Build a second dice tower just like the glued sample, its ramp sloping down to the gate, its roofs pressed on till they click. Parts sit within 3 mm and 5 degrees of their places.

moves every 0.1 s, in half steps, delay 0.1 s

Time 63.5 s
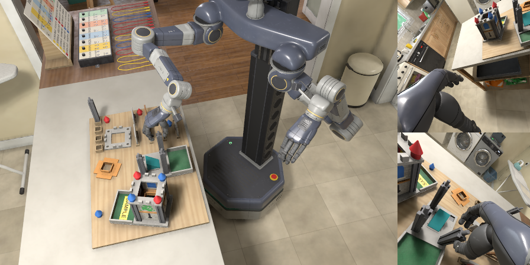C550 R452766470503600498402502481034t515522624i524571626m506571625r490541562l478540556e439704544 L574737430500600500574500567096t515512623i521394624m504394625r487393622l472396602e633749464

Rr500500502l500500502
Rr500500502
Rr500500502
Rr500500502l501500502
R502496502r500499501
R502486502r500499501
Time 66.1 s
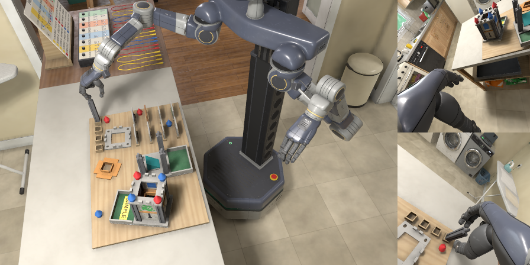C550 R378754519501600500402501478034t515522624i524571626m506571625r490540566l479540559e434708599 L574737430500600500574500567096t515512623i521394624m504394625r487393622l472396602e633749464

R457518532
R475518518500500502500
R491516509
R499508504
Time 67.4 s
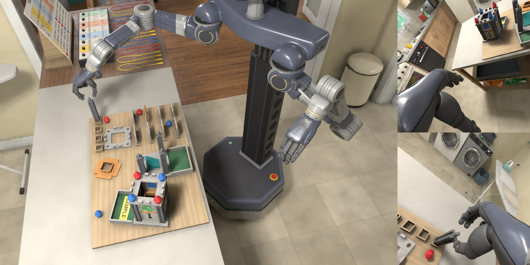C550 R372758524500600500402500478034t515522624i524571626m506571625r490540566l479540559e434712600 L574737430500600500574500567096t515512623i521394624m504394625r487393622l472396602e633749464

R502512500
R502524500e500506500
R502536502
R500538502
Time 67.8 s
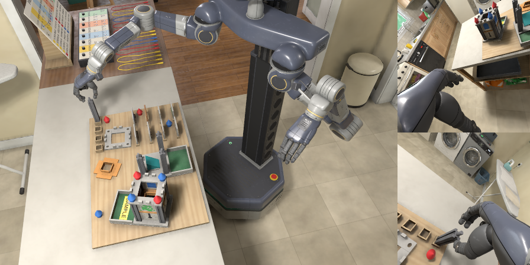C550 R372763524500600500402500478034t515522624i524571626m506571625r490540566l479540559e434713600 L574737430500600500574500567096t515512623i521394624m504394625r487393622l472396602e633749464

R502532502
R502520502
R502508502
R502502500
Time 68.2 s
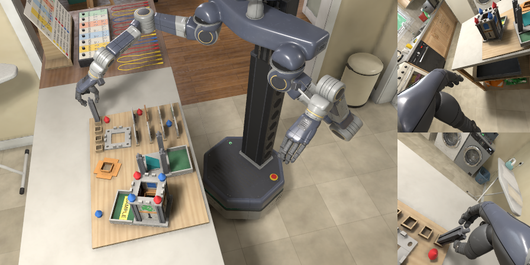C550 R372768524500600500402500478034t515522624i524571626m506571625r490540566l479540559e434716601 L574737430500600500574500567096t515512623i521394624m504394625r487393622l472396602e633749464

hold
Rt500505500i500494500m500496500
Ri500493500m500495500
Rt500505500i500493500m500495500
Rt500505500i500493500m500495500
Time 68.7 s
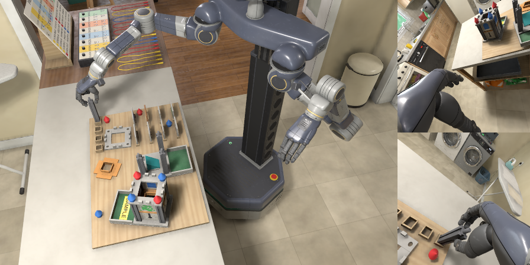C550 R372768524500600500402500478025t515526624i524566626m506567625r490540566l479540559e434716600 L574737430500600500574500567096t515512623i521394624m504394625r487393622l472396602e633749464

Rt500504500i500493500m500495500
Rt500502500i500495499m500495500
Rt500499500i499498499m500494500
Rt500503499i499496499m500499499
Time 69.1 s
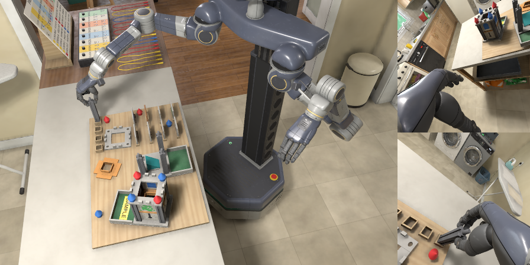C550 R372768524500600500402500478019t515527625i524561626m506562626r490540566l479540559e434716600 L574737430500600500574500567096t515512623i521394624m504394625r487393622l472396602e633749464

Rt501509498i499494499m500499499r500500499
Rt501515496i499493498m500497498r500500497l500500498
Rt501517496i499491498m500495498
Rt501515496i499491497m500494498r500500497l501500497
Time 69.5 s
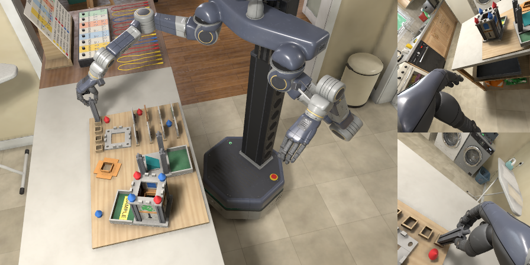C550 R372768524500600500402500478017t515529624i524560626m506561625r490540564l479540558e434716600 L574737430500600500574500567096t515512623i521394624m504394625r487393622l472396602e633749464

Rt502514496r500500497
Rm499494497r500500497l501501498
Rr500500497l500500498
R502496502
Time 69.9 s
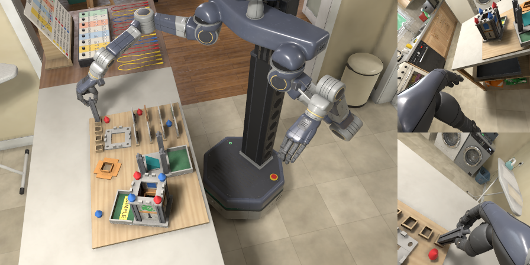C550 R372768524500600500402500478016t515529624i525559626m506561625r490540560l479540555e434716600 L574737430500600500574500567096t515512623i521394624m504394625r487393622l472396602e633749464

R502486502m500495498r500501497l500500498
R502474502
R502462500
R504456499r500501498l500501498e497474491
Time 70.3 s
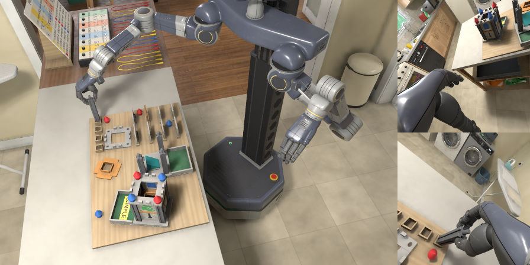C550 R372763524500600500402500478016t515529624i525559626m507561625r490541558l479540553e434714601 L574737430500600500574500567096t515512623i521394624m504394625r487393622l472396602e633749464

R519458483e499470492
R537466467502500502500
R556476450503500505500r499502499l500501500
R568482437503500505500
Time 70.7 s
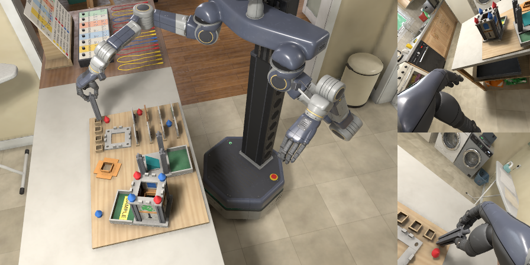C550 R381756515498600501402498478016t515529624i525559626m507561625r490543556l478542551e433709597 L574737430500600500574500567096t515512623i521394624m504394625r487393622l472396602e633749464

R573488430503500505500e491478450
R575490430503500505500
R575492432503500505500
R575496432503500505500e496488433
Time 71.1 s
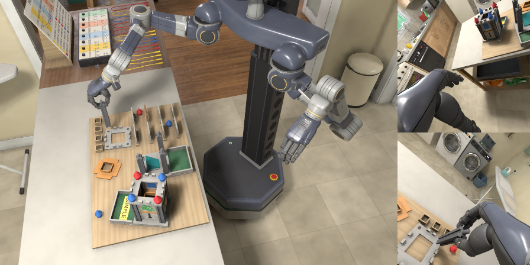C550 R395754501494600503403495478016t515529624i525559626m507561625r490543556l478542551e431706585 L574737430500600500574500567096t515512623i521394624m504394625r487393622l472396602e633749464

R573496432503500505500e499488425
R573496430501500504500t503515496i498491497e502494421
R575500432501500504500e506496418
R575502432503500505500e513498413
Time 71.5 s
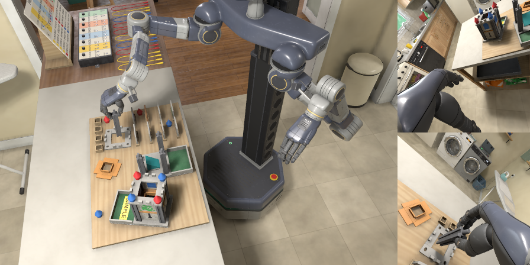C550 R411754486491599505403492478016t515529624i525559626m507561625r490543556l478542551e432704568 L574737430500600500574500567096t515512623i521394624m504394625r487393622l472396602e633749464

R573502432503500505500e520500410
R573502434503500505500e525498413
R568504439e528500419
R561506446502500502500e529506430
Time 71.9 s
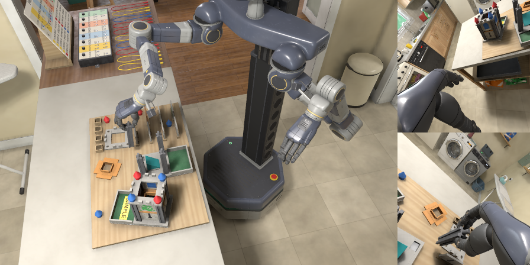C550 R427755471487599508403489478016t515529624i525559626m507561625r490543556l478542551e437703549 L574737430500600500574500567096t515512623i521394624m504394625r487393622l472396602e633749464

R547510457501500504500e527508441
R535512469
R523512483
R511510494500498500500
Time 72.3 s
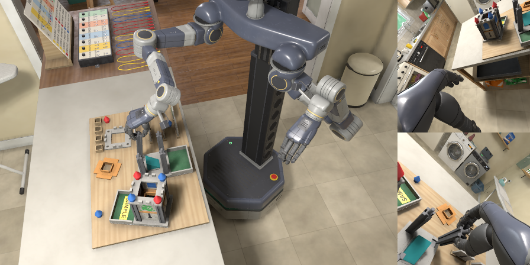C550 R435757463486599509403488478016t515529624i525559626m507561625r490543556l478542551e442705539 L574737430500600500574500567096t515512623i521394624m504394625r487393622l472396602e633749464

R502506498
R500502502500500500500
hold
hold
hold
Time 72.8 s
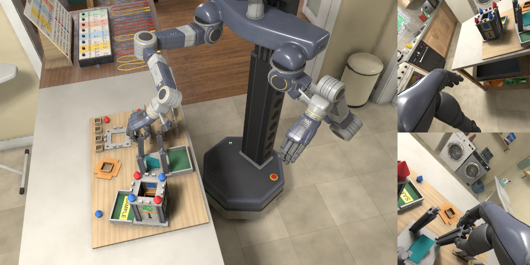C550 R435758462485599509403488478016t515529624i525559626m507561625r490543556l478542551e442706538 L574737430500600500574500567096t515512623i521394624m504394625r487393622l472396602e633749464

hold
R499498504
R499498506
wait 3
R498506502500504500500
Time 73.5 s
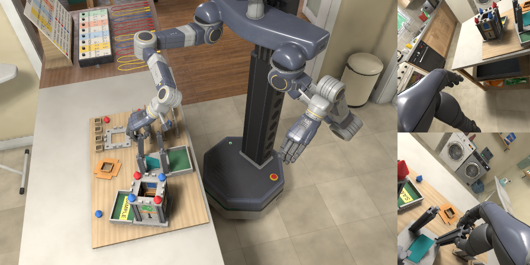C550 R435758463486599509403488478016t515529624i525559626m507561625r490543556l478542551e442706539 L574737430500600500574500567096t515512623i521394624m504394625r487393622l472396602e633749464

R496516501498506500500
R497518504
R497514504
R499508504
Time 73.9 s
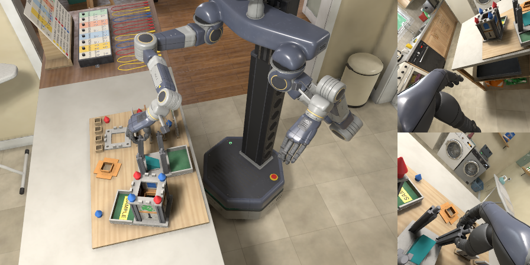C550 R435762463486599508403488480016t515529624i525559626m507561625r490543556l478542551e442708538 L574737430500600500574500567096t515512623i521394624m504394625r487393622l472396602e633749464

R500504502
R502502500
R506502501
R506500501
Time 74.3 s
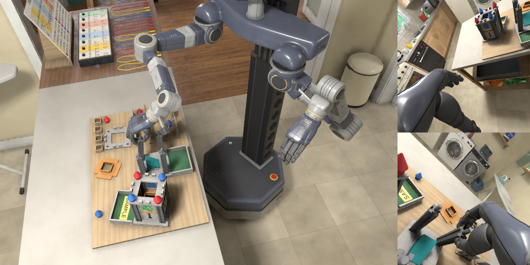C550 R435763462486599508403488480016t515529624i525559626m507561625r490543556l478542551e442709538 L574737430500600500574500567096t515512623i521394624m504394625r487393622l472396602e633749464

R504500501
R495500505497502493500t504515496
R486502512494500489500
R488500510493500493500
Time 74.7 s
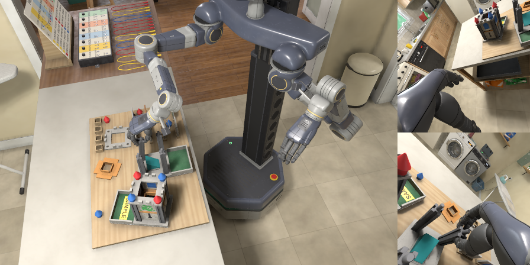C550 R435763463489599507402490481016t516529625i525560626m507561625r490543556l478542551e441710540 L574737430500600500574500567096t515512623i521394624m504394625r487393622l472396602e633749464

R497498506
hold
hold
hold
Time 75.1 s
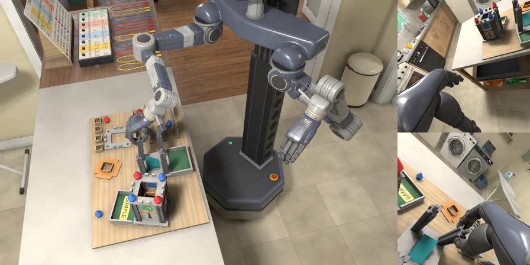C550 R434763463491599505402492481016t516529625i525560626m507560625r490543556l478542551e440710541 L574737430500600500574500567096t515512623i521394624m504394625r487393622l472396602e633749464

R490502511495496493500e489498523
R481506515490492486500e480504539
R479508517490494486500e480510541
R484508514492498489500t501515496m499496499
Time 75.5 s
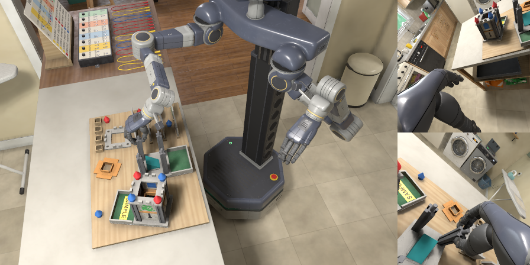C550 R431765465497600500402497478016t516529625i525560626m507560625r490543556l478542551e437711548 L574737430500600500574500567096t515512623i521394624m504394625r487393622l472396602e633749463

R491504509
R497504506t501511497i498493498m500497499
Rt501504499i499498499m500499499
Rt501499500i500501500m500500499
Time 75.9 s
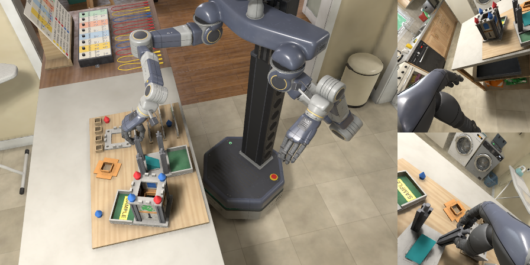C550 R430766466501600498403500478017t515529624i524560626m506561625r490543556l478542551e436712550 L574737430500600500574500567096t515512623i521394624m504394625r487393622l472396602e633749464

Rt501498500i500502500m500502500
Rt501497500i500503500m500503500
Rt500496500i500504500m500504500
Rt499494500i500510499m500508500r500498504l501498503
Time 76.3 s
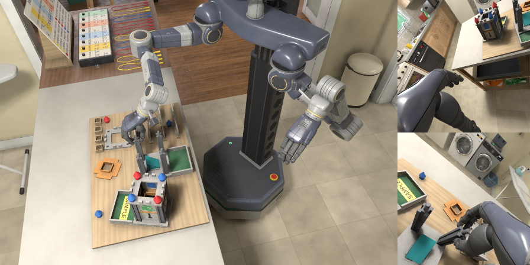C550 R430766466501600498403500478024t516525625i524564626m506564625r490543556l478542551e436712550 L574737430500600500574500567096t515512623i521394624m504394625r487393622l472396602e633749464

Rt499497500r500499504l500499503
Ri499505499r500498507l500498505
Rm500502500r500500504l500499503
Rr500500503l500500503
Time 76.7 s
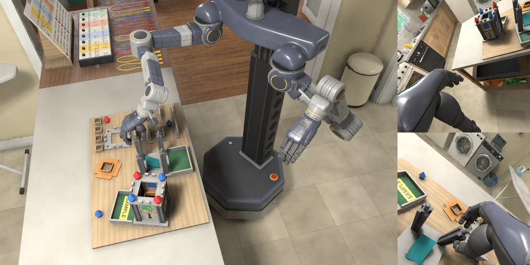C550 R430766466501600498403500478034t516522625i524572625m506571625r490541562l478540556e436712550 L574737430500600500574500567096t515512623i521394624m504394625r487393622l472396602e633749464

Rr500500502l501500502
Rr500500502
Rr500500502l501500501
Rl500500501
Rr500499501
Rt499497501i500505502m500502501r500499501
Rt499487502i500516503m500511502r500497512l501498505
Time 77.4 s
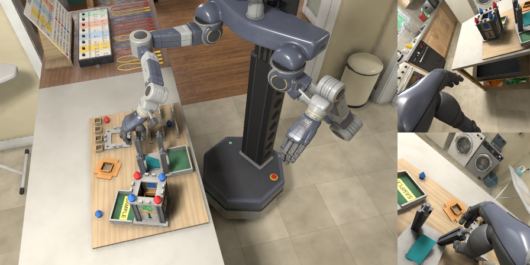C550 R430766466501600498403500478035t516521625i523572625m506572625r490541566l478540559e436712550 L574737430500600500574500567096t515512623i521394624m504394625r487393622l472396602e633749464

Rt499475500i498523501m499523501r499508537l501500526
Rt500472498i498526497m498527500r497542553l497523546
Rt501480496i498518496m498523498r498568539l492558538
Rr499548517l493561514
